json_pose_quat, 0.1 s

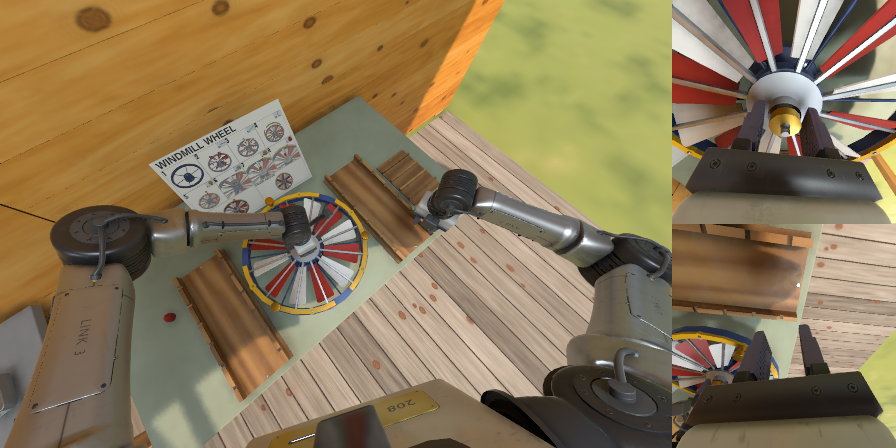R 384 -322 193, 0 0 -100, -76 -66 -1, 37. L 437 29 102, 0 -1 -100, -97 -25 1, 45. Base. Head -15 69. Camera 214 -14 802, 35 -9 -93, -26 -97 0
{"right": {"position": [0.384, -0.322, 0.193], "rotation": [0.003, -0.910, 0.415, -0.001], "gripper": 0.037}, "left": {"position": [0.437, 0.029, 0.102], "rotation": [0.004, 0.792, -0.611, 0.000], "gripper": 0.045}, "base": [0.000, 0.000, 0.000], "head": [-0.261, 1.199]}

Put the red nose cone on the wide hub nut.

{"left": {"position": [0.436, 0.032, 0.114], "rotation": [0.004, 0.793, -0.609, 0.000]}, "base": [0.000, 0.000, -0.001]}
